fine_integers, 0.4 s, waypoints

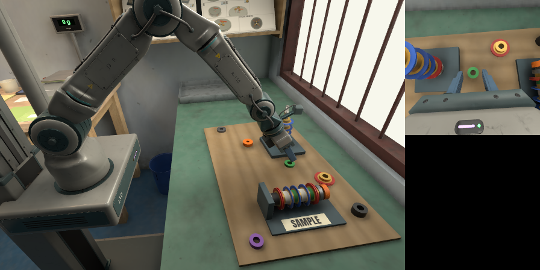R 709 60 64, 52 5 -85, 9 -100 0, 45. Base. Camera 415 -494 521, 1 84 -54, 100 -6 -7
70870,5980,6354,-29939,-1394,-8437,4453,0,0,0

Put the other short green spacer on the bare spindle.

72212,6021,2627,-29941,-1391,-8465,4453,0,0,2
